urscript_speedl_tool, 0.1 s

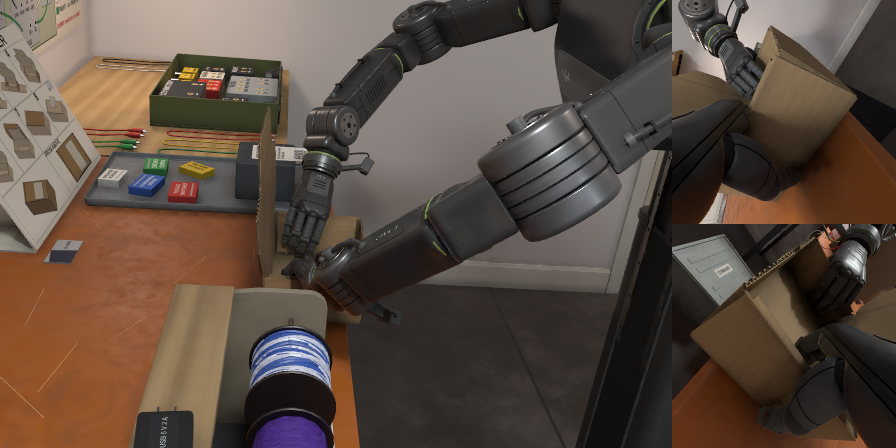R -3 544 1089, -25 97 -1, 2 0 -100, 36, tips 13 15 105, 18 65 105, 3 63 106, -10 62 103, -23 64 92. L 0 550 889, -38 89 24, 1 27 -96, 5, tips 11 -31 103, 17 -48 104, 3 -49 105, -11 -51 102, -24 -55 92. Base. Camera 563, 4 42 91, 100 -9 0

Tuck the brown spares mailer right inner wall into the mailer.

speedl(in_tool([-0.006, -0.014, -0.005, -0.06, -0.01, 0.01]), a=5) # right
rq_move(165) # right
set_thumb([0.000, 0.000, 0.000]) # right
set_index([0.000, 0.000, 0.000]) # right
set_middle([0.000, 0.016, -0.004]) # right
set_ring([0.000, -0.026, 0.000]) # right
set_little([0.000, -0.021, 0.000]) # right
speedl(in_tool([0.000, 0.000, 0.000, 0.00, 0.00, 0.00]), a=5) # left
rq_move(255) # left
set_thumb([0.000, 0.000, 0.000]) # left
set_index([0.000, 0.000, 0.000]) # left
set_middle([0.000, 0.000, 0.000]) # left
set_ring([0.000, 0.000, 0.000]) # left
set_little([0.000, 0.000, 0.000]) # left
set_base([0.000, 0.000, 0.00])
